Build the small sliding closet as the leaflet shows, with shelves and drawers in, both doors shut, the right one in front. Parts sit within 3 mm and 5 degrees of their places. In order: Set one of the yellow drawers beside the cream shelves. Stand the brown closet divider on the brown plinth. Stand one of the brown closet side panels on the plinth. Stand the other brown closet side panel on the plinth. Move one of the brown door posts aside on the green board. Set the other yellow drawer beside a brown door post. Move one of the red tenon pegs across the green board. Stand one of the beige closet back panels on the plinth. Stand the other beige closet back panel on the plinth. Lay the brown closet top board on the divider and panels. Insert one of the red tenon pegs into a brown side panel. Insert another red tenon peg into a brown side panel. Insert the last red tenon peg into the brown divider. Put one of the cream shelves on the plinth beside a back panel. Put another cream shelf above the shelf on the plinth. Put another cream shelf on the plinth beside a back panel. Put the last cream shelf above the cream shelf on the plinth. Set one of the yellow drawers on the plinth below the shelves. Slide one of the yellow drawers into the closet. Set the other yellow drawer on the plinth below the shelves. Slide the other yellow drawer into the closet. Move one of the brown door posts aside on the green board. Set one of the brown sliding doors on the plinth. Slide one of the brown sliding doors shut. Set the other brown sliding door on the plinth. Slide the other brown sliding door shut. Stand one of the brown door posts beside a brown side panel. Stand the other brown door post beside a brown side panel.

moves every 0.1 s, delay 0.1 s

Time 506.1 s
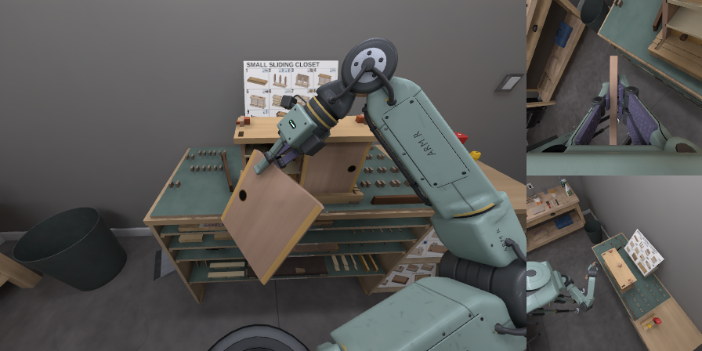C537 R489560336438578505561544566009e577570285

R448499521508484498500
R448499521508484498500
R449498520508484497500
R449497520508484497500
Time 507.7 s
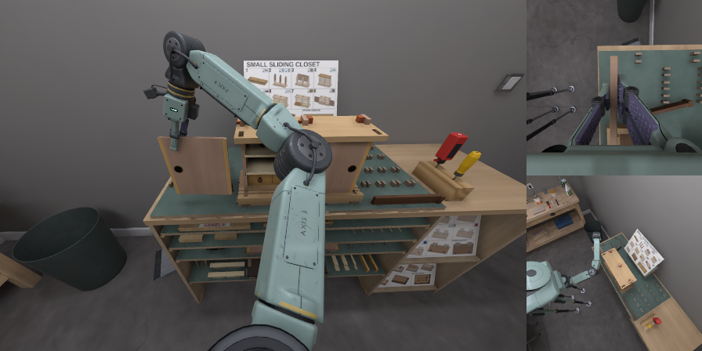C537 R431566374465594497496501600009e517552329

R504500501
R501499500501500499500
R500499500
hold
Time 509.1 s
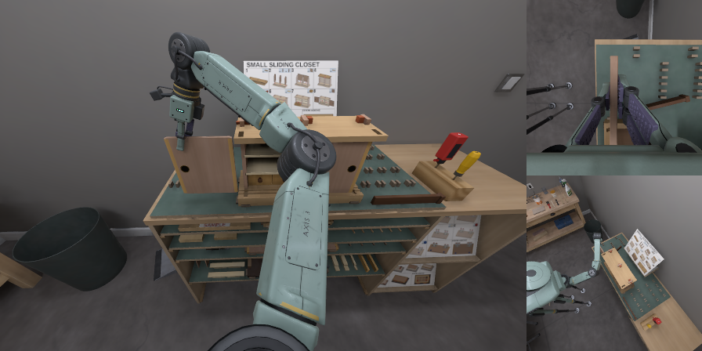C537 R435567374466594497495501600009e519552328

R506499500
R506499500
R506499500
R506499500
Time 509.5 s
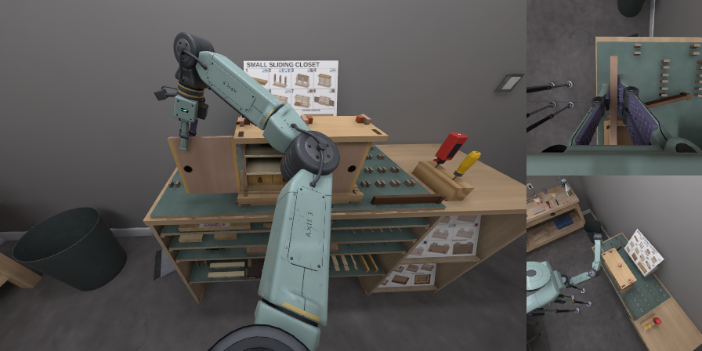C537 R437567374466594497495501600009e521553328

R504499500
R503500500
hold
hold
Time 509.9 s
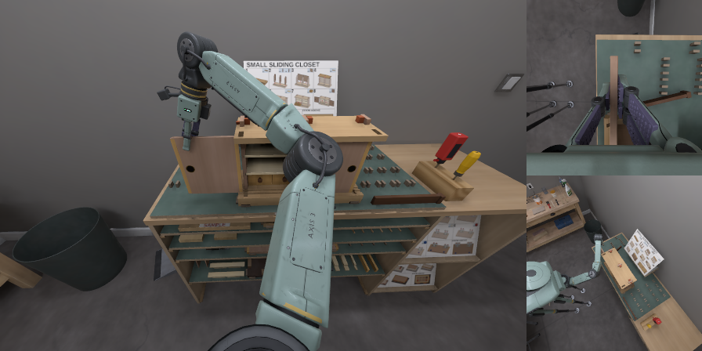C537 R439567374466594497495501600009e522553327

hold
R502499500
R506499500
R512499500
R521499501
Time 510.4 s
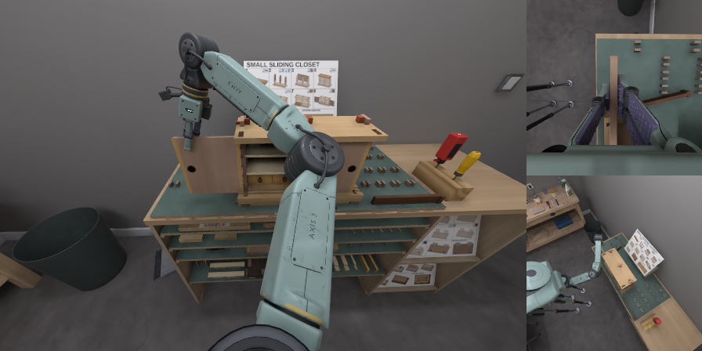C537 R441567375466594498495501600009e524553327

R528499501
R533499501
R535499501
R536499501
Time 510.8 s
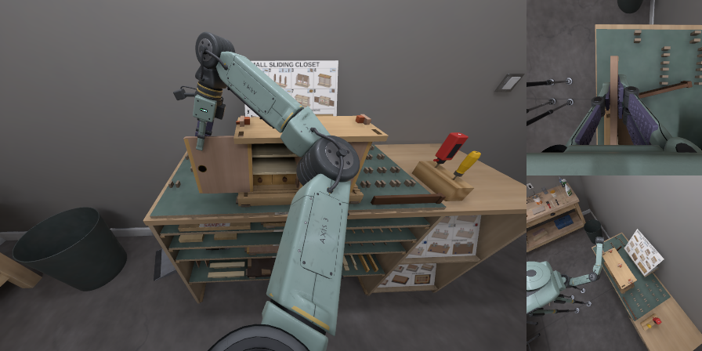C537 R454567375466594498495501600009e533555324

R532500501
R524500501
R514499501
R506499500
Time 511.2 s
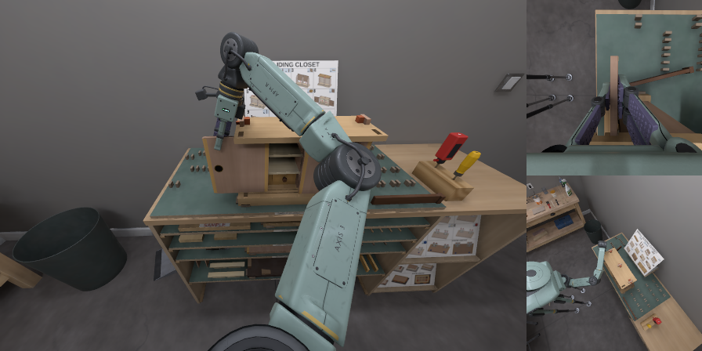C537 R464567376466594497495501600009e539556321

hold
hold
hold
R500500500500500500513
hold
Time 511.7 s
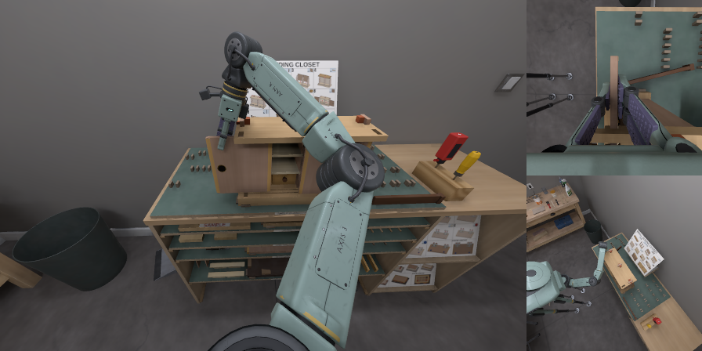C537 R465567376466594497495501600009e539556321

hold
hold
hold
hold
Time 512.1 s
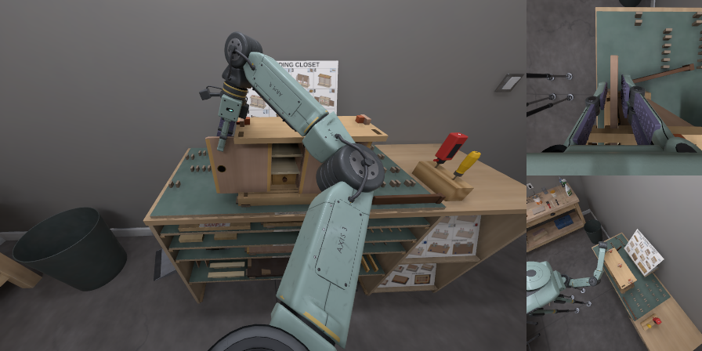C537 R465567376466594497495501600022e539556321

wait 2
R493501500501501497500
R485501500501501494500
R471502499501500489500
R462503498501500484500
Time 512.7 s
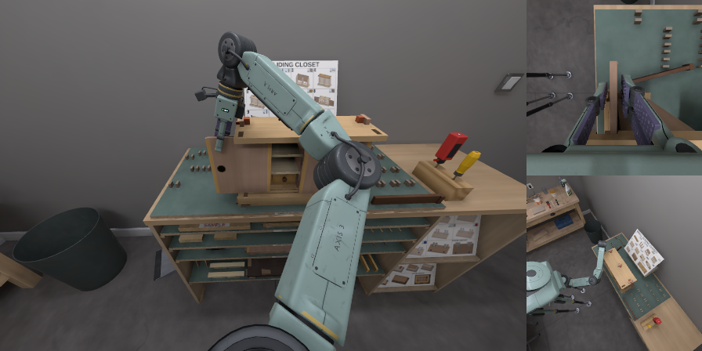C537 R461567376472596498496500600022e532552323

R460506497502500481500
R464508497503501481500
R475512497506502482500
R486516497508503482500
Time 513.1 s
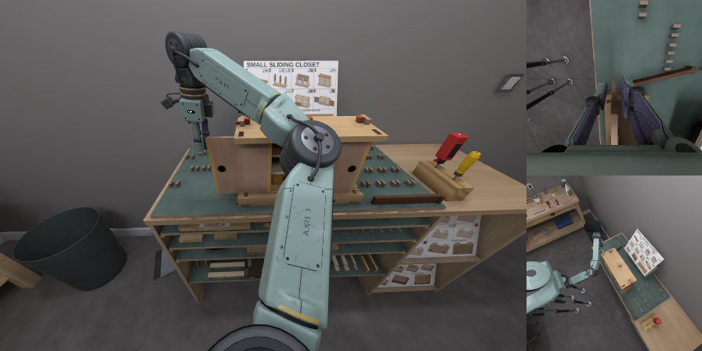C537 R444571374501600503497497600022e513545326

R493519496509503482500
R498520496510503483500
R500521496510503484500
R501521496510503484500
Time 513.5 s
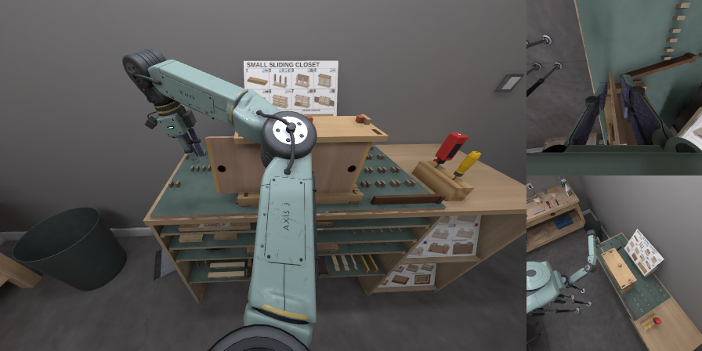C537 R443578373524596514499485599022e506542326

R500520495510503483500
R500521495510503483500
R501520496509502484500
R504518497508502487500
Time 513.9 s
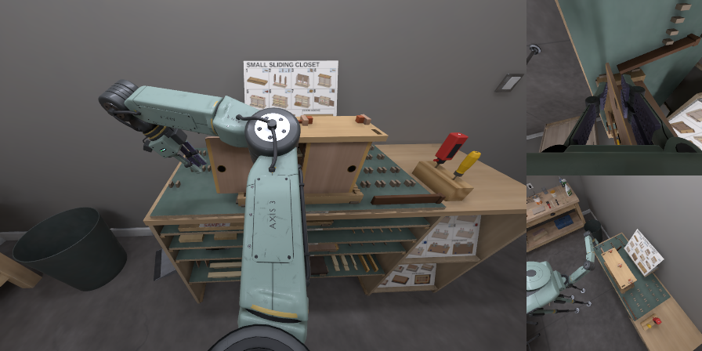C537 R443588371549583527497470595022e499541326

R509515498505501492500
R515512499502501496500
R523508500
R529505501
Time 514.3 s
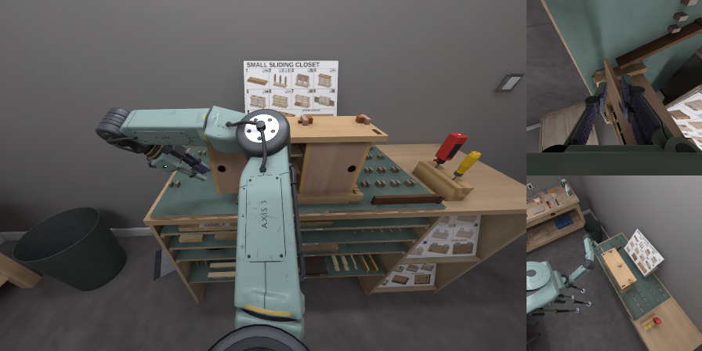C537 R449593370556577531496466594022e501542326

R533502502500500500500
R535500502
R536499501
R536500501
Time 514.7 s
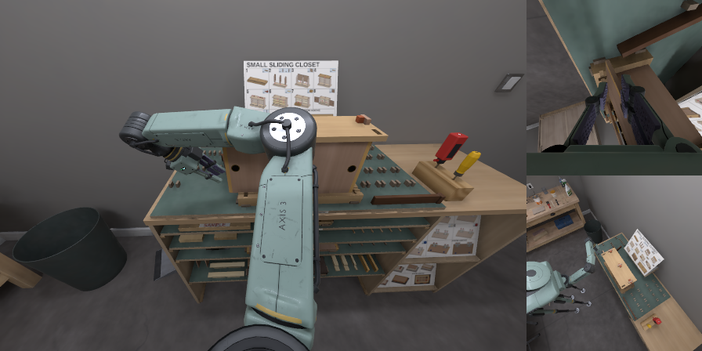C537 R463594371556577531496465594022e514540323

R533501501
R528500501
R519500501
R510500501
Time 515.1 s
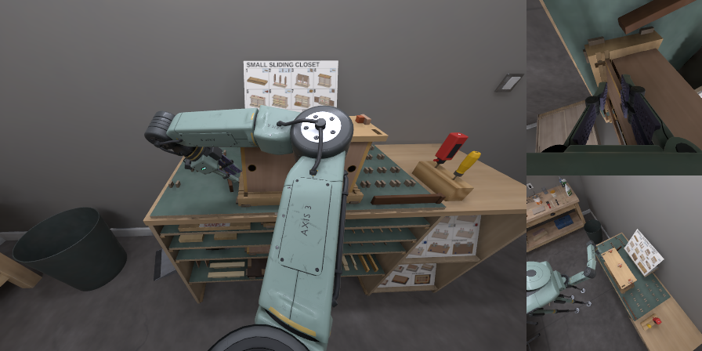C537 R474594371556577531496465594022e524538319

hold
R501500500
hold
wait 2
R495497499
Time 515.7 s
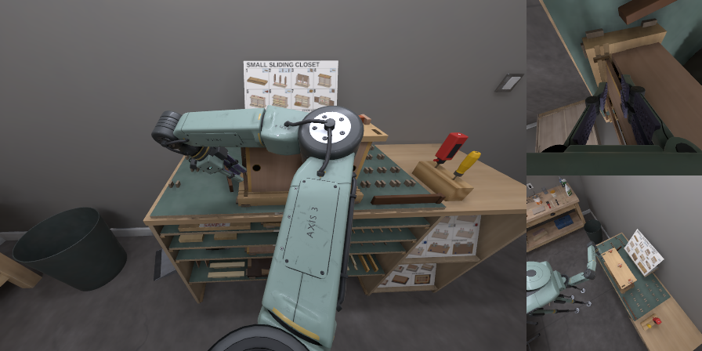C537 R476594372556577531496466594022e525538319

R488494497
R477489494
R470485492500500502526
R473482490501499506500
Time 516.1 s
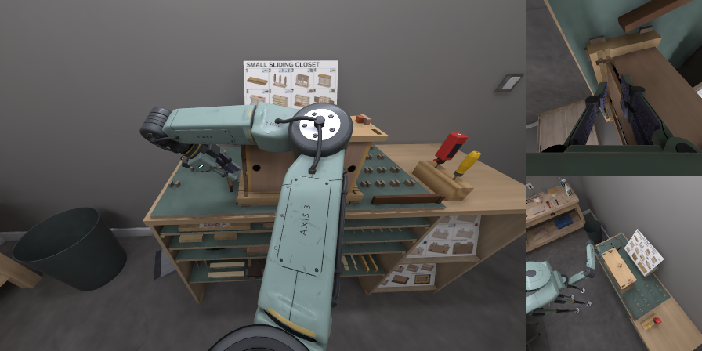C537 R467589369555577531496466594024e518537320

R483482488502499509500
R493481486504498514500e522499492
R499481486504497517500e535511494
R503481486504497519500e540514492
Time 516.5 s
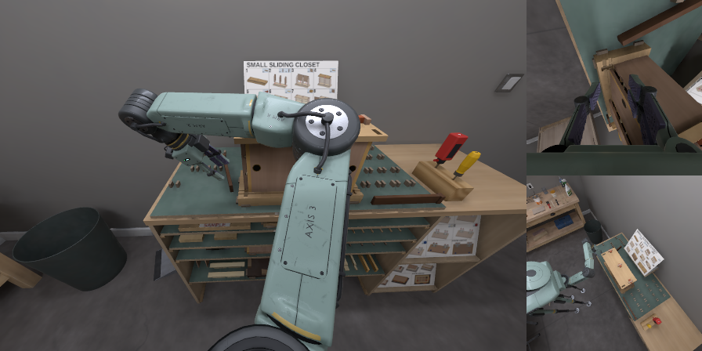C537 R463580363536586537501460592048e526537318

R504482486504498519500e538511489
R504481485505498518500
R503481485505497519500
R503482485504497519500
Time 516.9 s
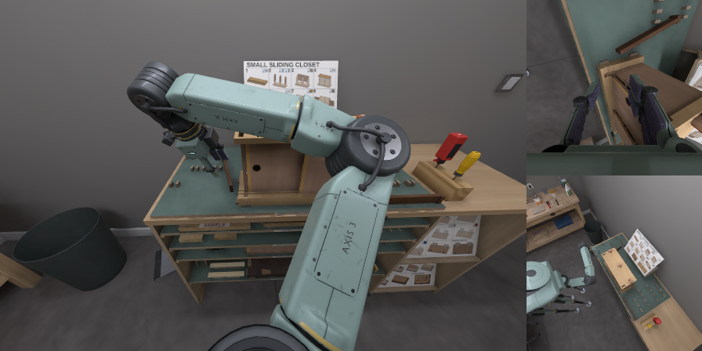C537 R464572357510589544509455589048e541542312

R503482486504497519500
R503481486504497518500
R503480485504497518500e530517483
R503480485504497519500
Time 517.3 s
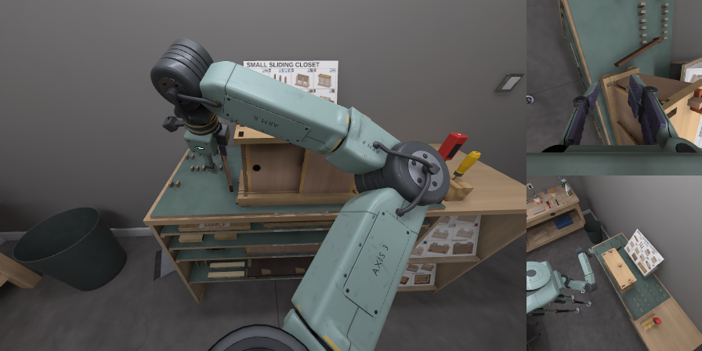C537 R465564350484585550518453586048e555549306

R503480485505497519500
R503481485504497519500
R503481485504497519500
R503480485504497519500
